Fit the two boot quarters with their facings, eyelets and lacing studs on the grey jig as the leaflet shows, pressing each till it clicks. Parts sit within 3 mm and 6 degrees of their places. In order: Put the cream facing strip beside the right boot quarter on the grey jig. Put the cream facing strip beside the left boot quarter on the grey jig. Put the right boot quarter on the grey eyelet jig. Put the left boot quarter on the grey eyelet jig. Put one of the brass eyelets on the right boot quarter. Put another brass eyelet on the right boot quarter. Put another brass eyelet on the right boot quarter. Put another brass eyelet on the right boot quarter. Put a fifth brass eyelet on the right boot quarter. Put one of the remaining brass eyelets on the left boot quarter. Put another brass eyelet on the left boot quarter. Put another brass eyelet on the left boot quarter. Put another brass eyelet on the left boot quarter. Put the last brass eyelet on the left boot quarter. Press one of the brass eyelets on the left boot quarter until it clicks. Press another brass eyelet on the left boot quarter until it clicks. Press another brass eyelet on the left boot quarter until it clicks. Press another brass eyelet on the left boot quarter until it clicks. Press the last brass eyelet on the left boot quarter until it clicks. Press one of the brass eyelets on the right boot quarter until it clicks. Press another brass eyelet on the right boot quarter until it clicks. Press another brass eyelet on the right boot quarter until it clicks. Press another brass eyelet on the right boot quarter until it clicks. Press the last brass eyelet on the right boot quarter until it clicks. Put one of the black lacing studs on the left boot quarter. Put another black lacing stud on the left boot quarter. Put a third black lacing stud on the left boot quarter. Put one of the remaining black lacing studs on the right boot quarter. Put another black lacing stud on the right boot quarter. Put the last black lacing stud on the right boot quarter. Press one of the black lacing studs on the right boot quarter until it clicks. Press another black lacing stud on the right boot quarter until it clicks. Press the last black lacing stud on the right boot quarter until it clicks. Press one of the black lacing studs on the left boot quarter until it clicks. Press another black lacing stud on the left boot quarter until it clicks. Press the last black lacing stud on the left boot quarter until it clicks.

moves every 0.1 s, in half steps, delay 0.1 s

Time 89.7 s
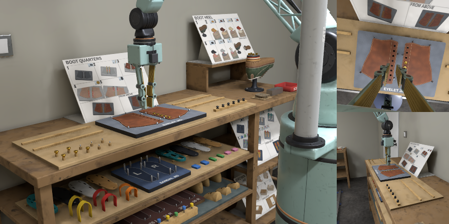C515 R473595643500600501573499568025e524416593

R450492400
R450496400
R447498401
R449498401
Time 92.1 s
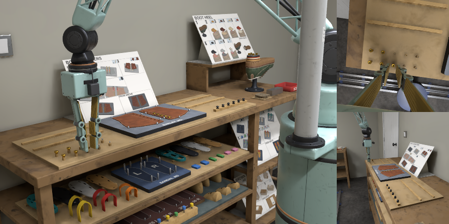C515 R429607557500600500573500568025e490422543

R500500500
hold
hold
hold
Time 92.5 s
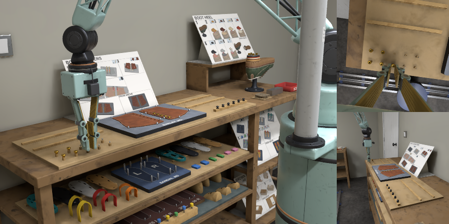C515 R429607557500600500573500569012e490422543

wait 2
R500482500
R503464503
R517454521
R532458542
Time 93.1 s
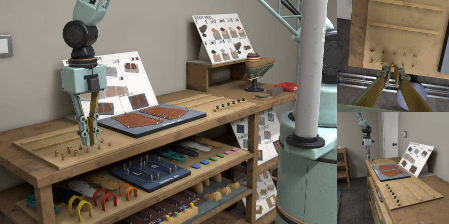C515 R430602558500600500573500569012e493420542

R548466560
R558474571
R562482577
R564488578
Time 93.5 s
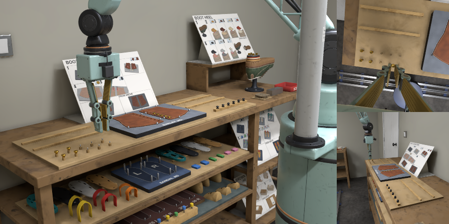C515 R441595571499600499573502569012e502413549

R562492577
R564494578
R563496580
R563498580
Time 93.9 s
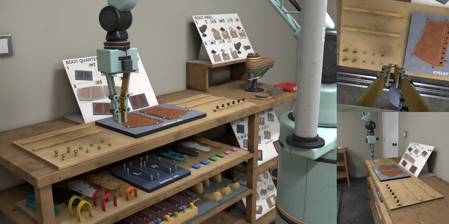C515 R454593589499600499573502569012e511409560

R564502578
R564502578
R563504580
R563506580
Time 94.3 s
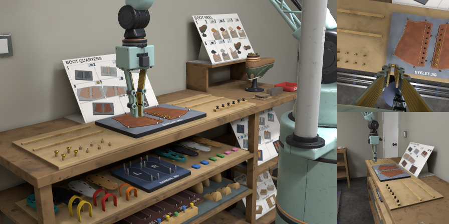C515 R468593606499600499573502568012e519408571

R564510578
R562514577
R557520570
R548524560
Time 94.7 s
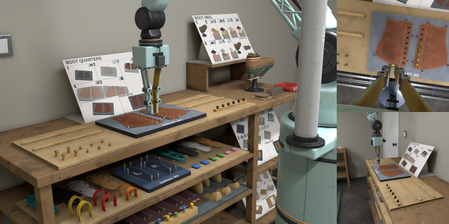C515 R482595623499600498573502568012e527409583

R532532538
R515536520
R504530506
R500518500
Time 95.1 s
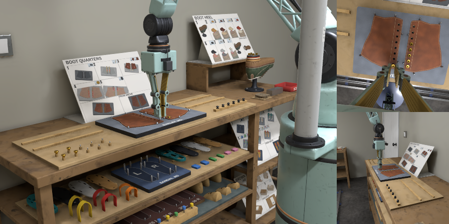C515 R488602630500600499573501568012e528413592

R499508497
hold
hold
hold
R499504502
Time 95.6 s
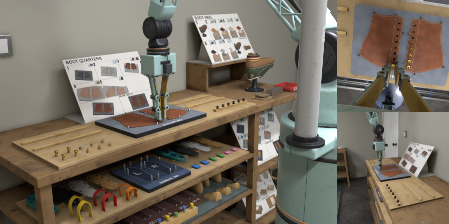C515 R488604630500600500573500569012e526414592

R499508502
R499510502
R500508500
R501506498
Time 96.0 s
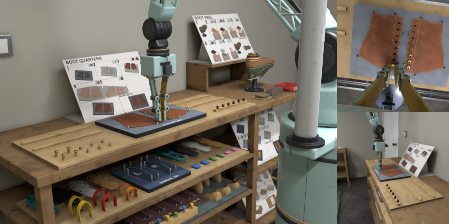C515 R487605630500600500573500569012e526415593

R501502498
hold
hold
R499500502500500500510
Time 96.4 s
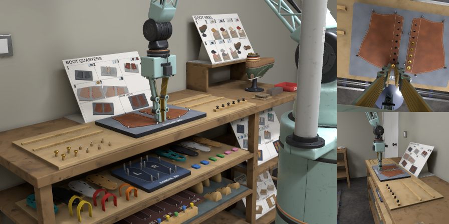C515 R487606630500600500573500569012e526415593

R500500500500500500507
hold
hold
hold
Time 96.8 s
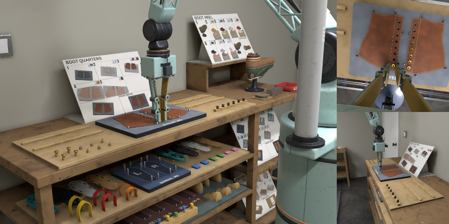C515 R487606630500600500573500569020e525416593

hold
R500482500500500500505
R496466498
R479458482
R457464464
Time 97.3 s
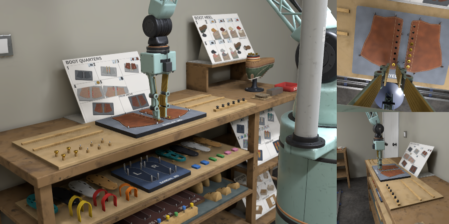C515 R487601630500600500573500568025e527413591

R439470445
R430480437
R424488434
R424490434
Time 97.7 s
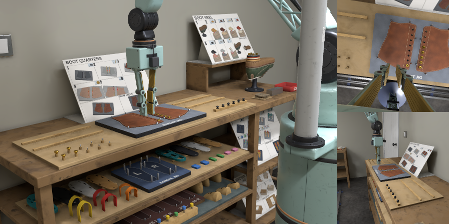C515 R473595617501600501573499568025e523410581

R424492434
R423496431
R422498433
R425500432
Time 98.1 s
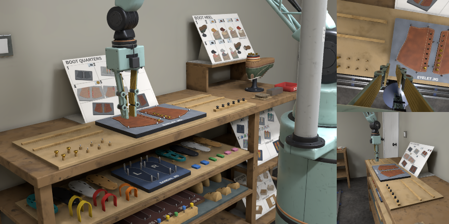C515 R457593603501600501573498568025e514411570

R424502434
R422502433
R422504433
R423506431
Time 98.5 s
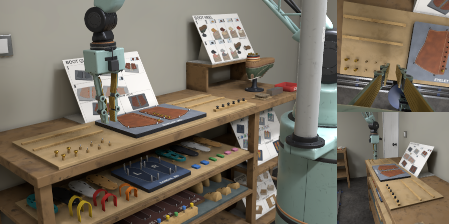C515 R440593588501600501573498568025e505414560

R425510432
R424510434
R424512434
R427518438
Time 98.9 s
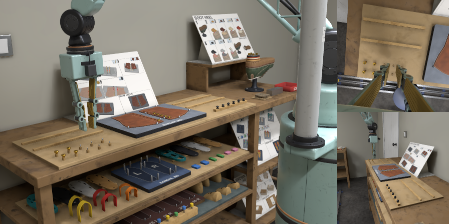C515 R424595573501600501573498568025e496419551

R435524443
R446532453
R466538472
R487542490
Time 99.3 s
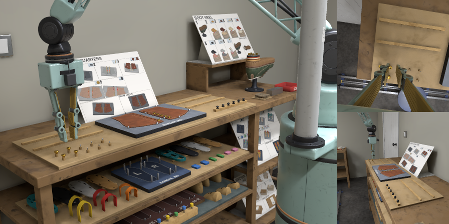C515 R410601562502600501573498568025e486427544

R499532502
R501518503
R501506503
R500502500
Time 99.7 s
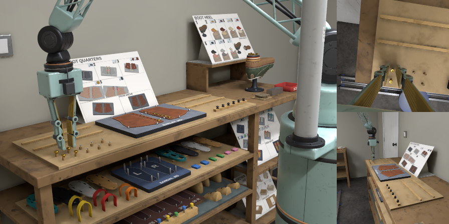C515 R410607561500600500573500569025e483431544

hold
hold
R502500501500500500482
hold
hold
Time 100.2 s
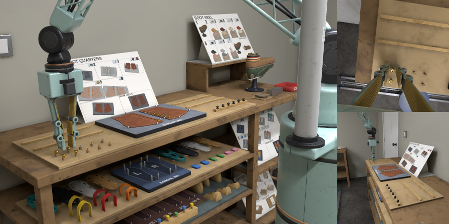C515 R410607561500600500573500569025e483431544

hold
hold
hold
hold
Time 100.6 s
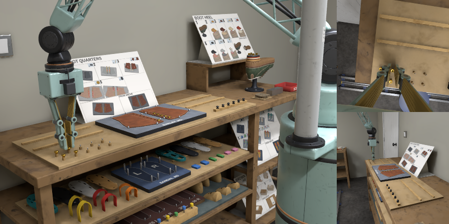C515 R410607561500600500573500569012e483431544

hold
R500484500
R503466503
R518454519
R534456537
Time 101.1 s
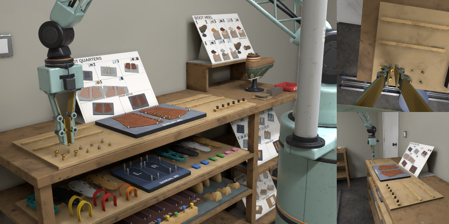C515 R411602562500600500573500569012e485429544

R550462557
R563472567
R568482573
R568486573
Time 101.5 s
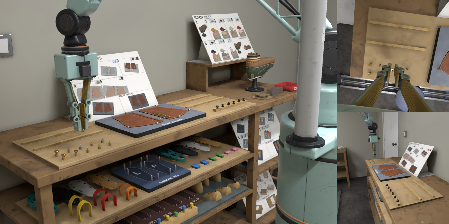C515 R422595575499600499573501569012e494420550

R568490573
R568492575
R568494575
R568496573
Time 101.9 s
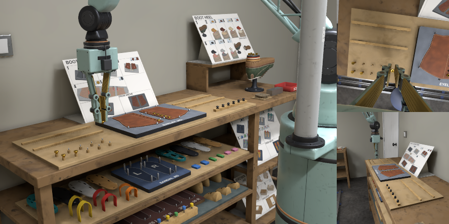C515 R437592591499600499573502569012e503415560

R569500572
R568500573
R568500575
R568502575
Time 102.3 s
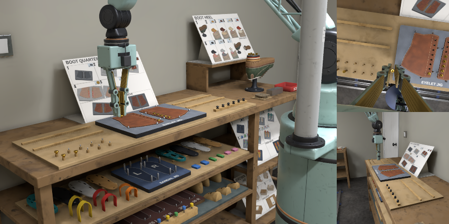C515 R452592607499600499573502569012e512413570

R568506573
R570508574
R568512573
R566514573
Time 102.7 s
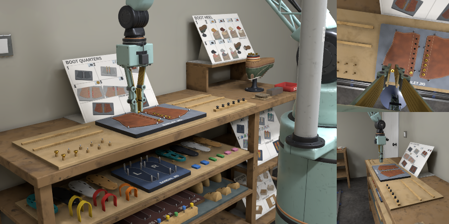C515 R467593623499600499573502569012e520412581

R561520566
R550524555
R530532535
R514538517
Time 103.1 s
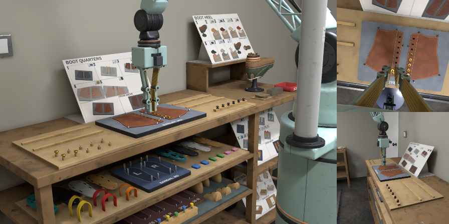C515 R479598637499600499573502569012e526414591

R505532504
R500518500
hold
R500502500
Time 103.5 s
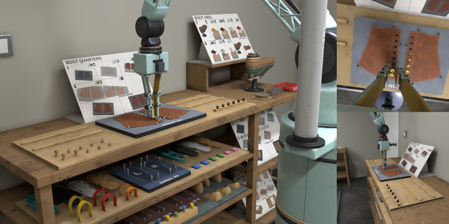C515 R480603638500600500573500569012e524418595

hold
hold
R498506499
R500510500
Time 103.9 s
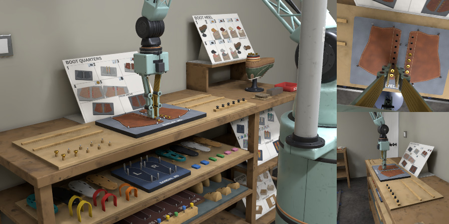C515 R480603638500600500573500569012e524418595

R500512500
R501508498
hold
hold
